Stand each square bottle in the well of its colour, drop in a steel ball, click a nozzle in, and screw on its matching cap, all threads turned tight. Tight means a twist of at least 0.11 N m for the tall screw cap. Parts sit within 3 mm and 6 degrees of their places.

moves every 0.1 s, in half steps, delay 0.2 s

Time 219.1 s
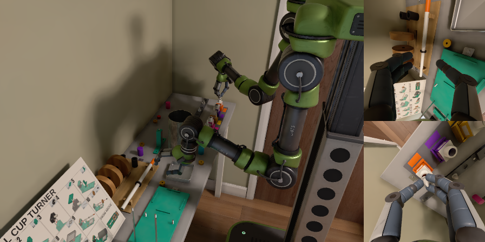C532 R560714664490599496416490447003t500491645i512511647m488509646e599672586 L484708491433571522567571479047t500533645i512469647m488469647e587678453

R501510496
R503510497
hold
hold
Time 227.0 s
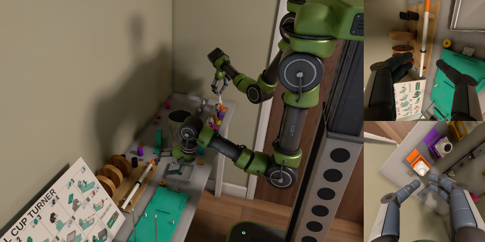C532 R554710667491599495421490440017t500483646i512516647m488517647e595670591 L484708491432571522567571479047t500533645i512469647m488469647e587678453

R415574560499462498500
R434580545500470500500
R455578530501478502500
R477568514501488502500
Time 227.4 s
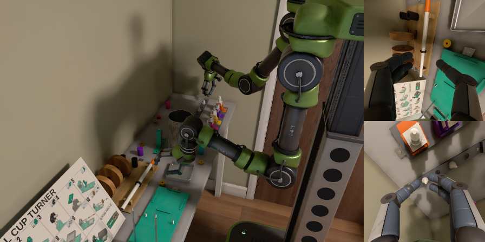C532 R542720676494599491434490426017t500483646i512516647m488517647e587664598 L483708491433571522567571479047t500533645i512469647m488469647e587678453

R491556503
R498536499
R501522498
hold
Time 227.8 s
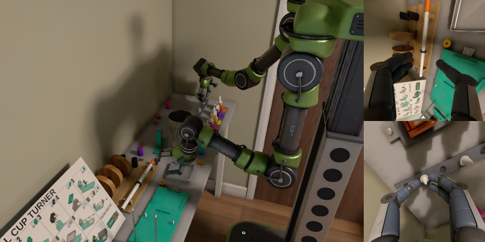C532 R537732679494599491439489421017t500483646i512516647m488517647e583660603 L484708491433571522567571479047t500533645i512469647m488469647e588678453

hold
hold
Rt500504500i500496500m500496500
R503498497t500505500i500494500m500495500
Rt500505500m500495500
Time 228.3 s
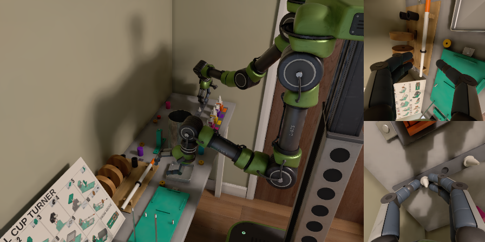C532 R537733679494599491439490421017t500483646i512516647m488517647e583660604 L484708491433571522567571479047t500533645i512469647m488469647e587678453

Rt500505500i500494500m500495500
Rt500501500i500494500m500495500
Rt500502499i500498499m500498499
Rt500504498i500497498m500497498
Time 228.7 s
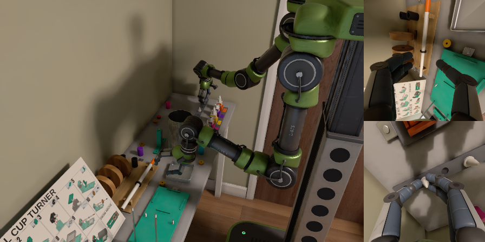C532 R537733679494599491439490421006t500488646i512510647m488512647e583660603 L484708491433571522567571479047t500533645i512469647m488469647e587678453

hold
hold
hold
R501494498
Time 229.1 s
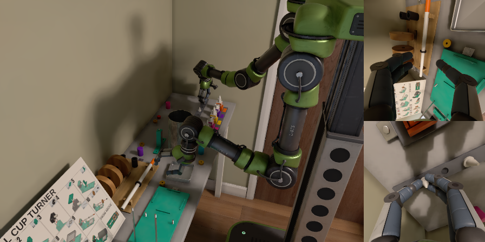C532 R537733679494599491439490421005t500489645i512510647m488512647e583660603 L484708491433571522567571479047t500533645i512469647m488469647e587678453

R501488498
R504472493
R507456485
R516442467
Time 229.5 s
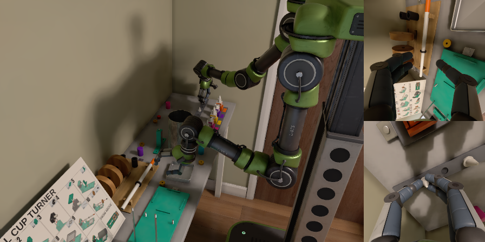C532 R537732679494599491439489421005t500489645i512509647m488512647e583660603 L484708491433571522567571479047t500533645i512469647m488469647e587678453

R525434447
R536432423
R543432406
R550434396500500500500
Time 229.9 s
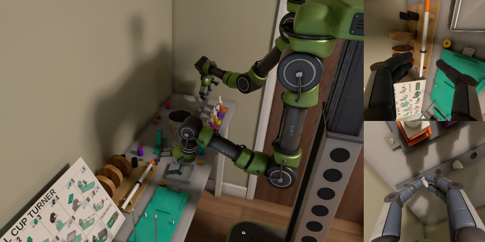C532 R539724675494599492439490421005t500489645i512509647m488512647e586664598 L484708491433571522567571479047t500533645i512469647m488469647e588678453

R552438392
R550450398
R544464409
R534486431
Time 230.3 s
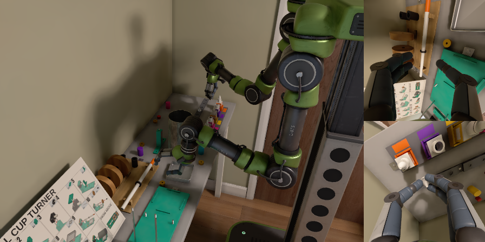C532 R547713659494600492439490421005t500489645i512509647m488512647e595672585 L484708491433571522567571479047t500533645i512469647m488469647e587678453

R523504453
R512514474
R505514489
hold
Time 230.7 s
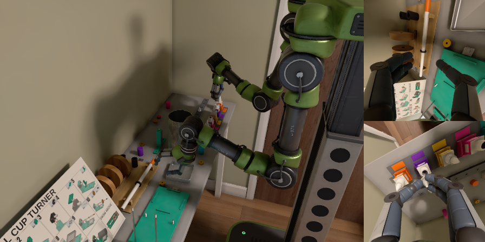C532 R553710645494599492439490421005t500489645i512509647m488512647e603676575 L484708491433571522567571479047t500533645i512469647m488469647e587678453

hold
hold
hold
R502504499
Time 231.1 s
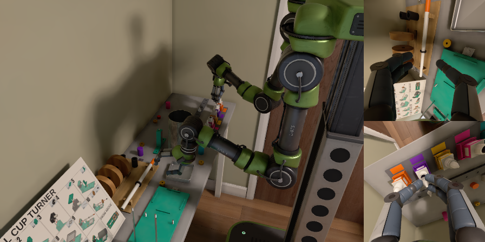C532 R553712645494599492439490421005t500489645i512509647m488512647e603676574 L484708491433571522567571479047t500533645i512469647m488469647e587678453

R502510501
R502514501
R500512500
R501510498
R501508498
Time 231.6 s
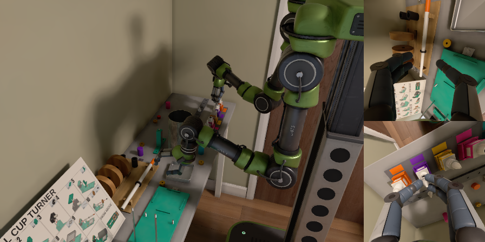C532 R554714645494599492439490421005t500489645i512509647m488512647e604676574 L484708491433571522567571479047t500533645i512469647m488469647e587678453

R502510499
R502510499
R502510499
R502508499499500502500
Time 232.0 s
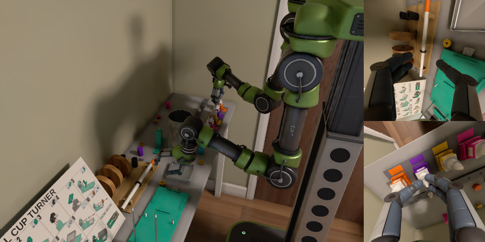C532 R553715645494599492439490421004t500489645i512509646m488512647e604676574 L484708491433571522567571479047t500533645i512469647m488469647e587678453

hold
hold
hold
R502514499
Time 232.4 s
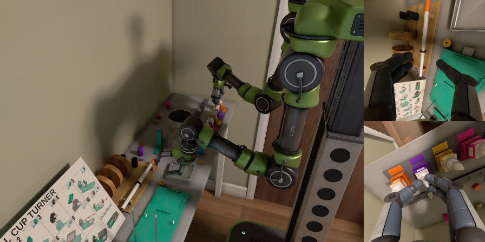C532 R553715645493599492439489421004t500490645i512509646m488512647e604676574 L484708491433571522567571479047t500533645i512469647m488469647e587678453

R503522497
R503528497
R503534497
R503540497
R506540495
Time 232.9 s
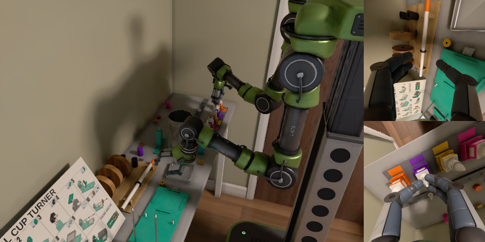C532 R554716645493599492439489421004t500490645i512509646m488512647e604676574 L484708491432570522567571479047t500533645i512469647m488469647e587678453

R506540495
R506538495499500498500
R505528497
R503516497
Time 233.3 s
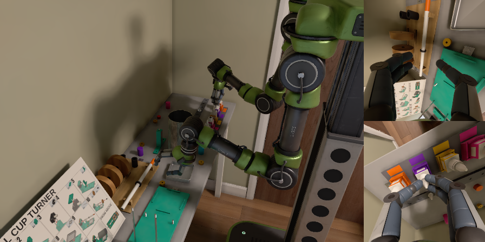C532 R553717645492599493440489421004t500489644i512509644m488511646e604676574 L484708491432570522567571479047t500533645i512469647m488469647e587678453

R502506499
R501500498
R501498498
hold
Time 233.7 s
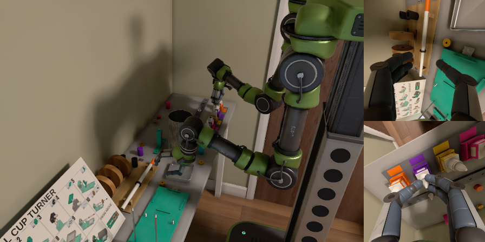C532 R553717645493599492439489421004t500489645i512509645m488511646e604676574 L484708491433571522567571479047t500533645i512469647m488469647e587678453

hold
hold
hold
hold
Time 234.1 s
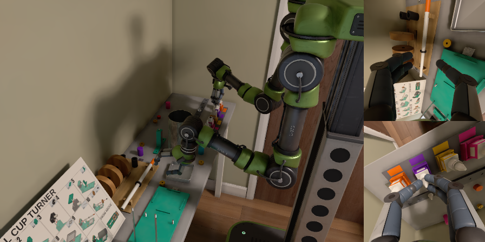C532 R553716645493599492439489421004t500489645i512508646m488511646e604676574 L484708491433571522567571479047t500533645i512469647m488469647e587678453

hold
hold
hold
hold
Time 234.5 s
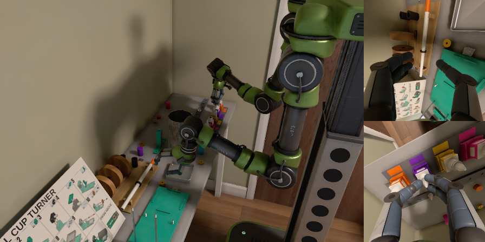C532 R553716645493599492439489421004t500489645i512508646m488511646e604676574 L484708491433571522567571479047t500533645i512469647m488469647e587678453

hold
hold
Rt500502499m500498499
Rt500501500i500499500m500499500
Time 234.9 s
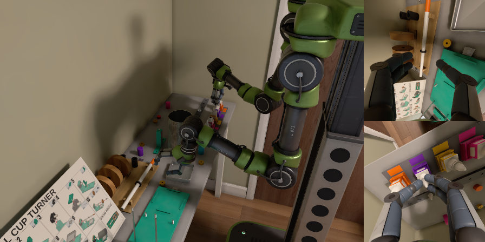C532 R553716645493599492439489421004t500489645i512508646m488511646e604676574 L484708491433571522567571479047t500533645i512469647m488469647e587678453

Rt500499500i500501500m500501500
Rt500498500i500502500m500502500
Rt500497500i500504500m500504500
Rt500496500i500505500m500504500
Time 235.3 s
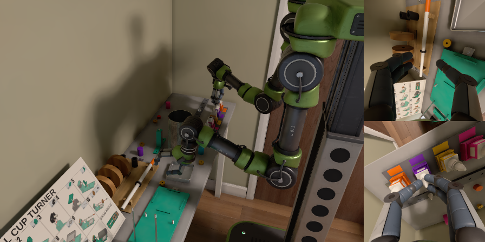C532 R553716645493599492439489421005t500488645i512508646m488511647e604676574 L484708491433571522567571479047t500533645i512469647m488469647e587678453

hold
Ri500504501
Ri500504501
R502494499
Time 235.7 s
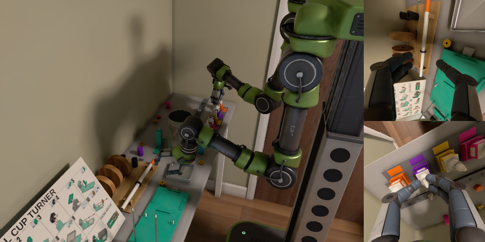C532 R553717645493599492439490421012t500485645i512512645m488515647e604676574 L484708491433571522567571479047t500533645i512469647m488469647e587678453

R502488499
R502472499
R500458500t500499500
R483456507500498500500
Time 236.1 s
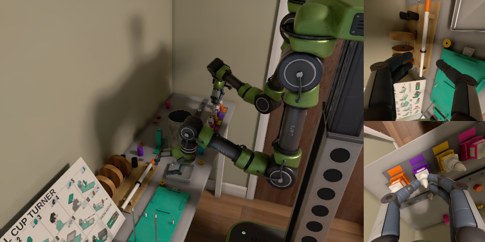C532 R553716645493599492439490421015t500484645i512515646m488516647e604676574 L484708491433571522567571479047t500533645i512469647m488469647e587678453

R462468516500492500500
R435498528498486499500i500501501
R415530539500482500500
R407558545500480500500
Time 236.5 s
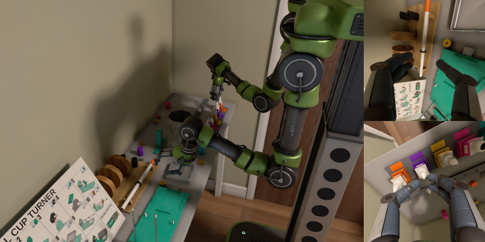C532 R551710646494599492441490420016t500483645i512515646m488516647e601675576 L484708491432571522567571479047t500533645i512469647m488469647e587678453

R409576545502480501500
R427582534501484502500
R451582523501490502500
R476570511
